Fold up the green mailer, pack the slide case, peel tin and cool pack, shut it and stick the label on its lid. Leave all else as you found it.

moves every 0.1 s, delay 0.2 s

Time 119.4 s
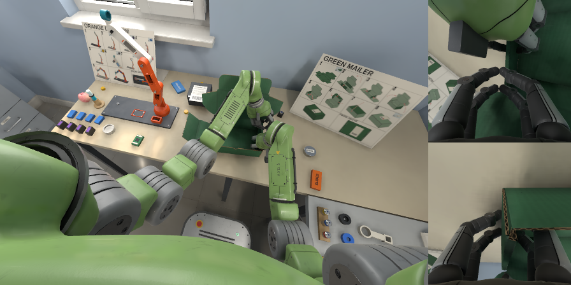C560 R559674350504593536401500512003t519499644i518519643m482518644r482499644e554632252 L559654366545589497411544513000t518506647i518492647m482492647r482507647e489618307

L500508499t500495498
L500505499t500496498m500505498
Lt500489495i500519491m500517492r500484492
Ri500476487 Lt500481489i500530482m500528483r500473483
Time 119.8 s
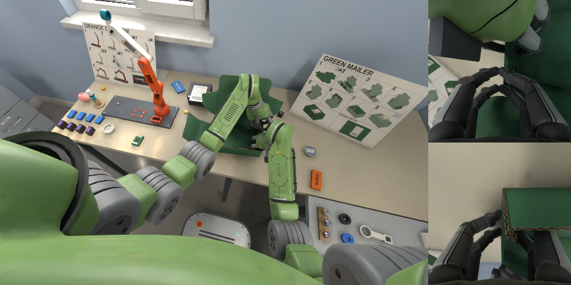C560 R559674350504593536401500512003t519499644i518519643m482518644r482499644e554632252 L560657366545589497412545513000t518504647i518492647m482492647r482505646e488620306

Lt500478486i500535477m500533478r500469478
Rt500512494i500478489m499479492r500518491 L500502499t500479487i500534478m500532480r500470480
Rt500509495i500482492m499483494r500514493 L500496499t500488492i500524485m500522487r500480487
Rt500507496i500485494m500486495r500511495 L500491499t500505498i500504495m500503496r500501497
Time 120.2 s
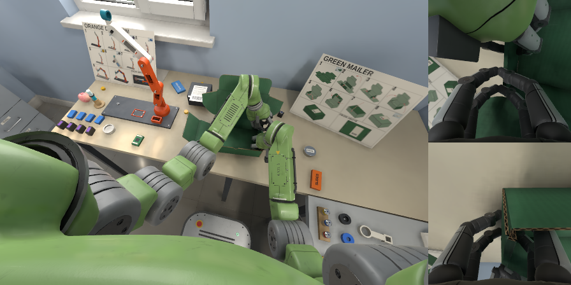C560 R559674350504593536401500512003t519499644i518519642m482518644r482498644e554632253 L560658366545589498412545513000t518502646i518492647m482493646r482503645e489620306

Rt500506497i500488495m500488496r500510495 L501490500t500515501i500489500m500488501r500516501
Rt500505498i500489496m500489497r500509496 L502492500t500516501i500486501m500486501r500516501
Ri500491497m500490497 L503494499
Rt500504498m500491497r500509496 L503494498r500507501
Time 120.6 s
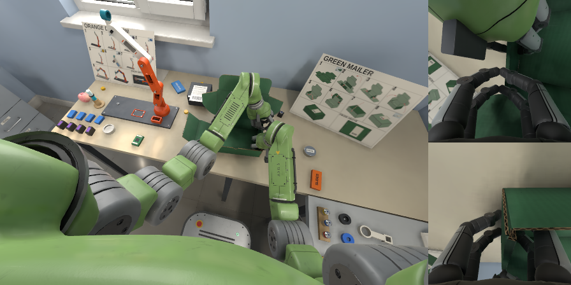C560 R559674350504593536401500512004t519499644i518519643m482518645r482498644e554632252 L560655366545589498412545513000t518508645i518493645m482492645r482507644e489619306

Ri500492497m500492497r500508496 L502494498
L502494499
Ri500493498m500492498
Rr500507497
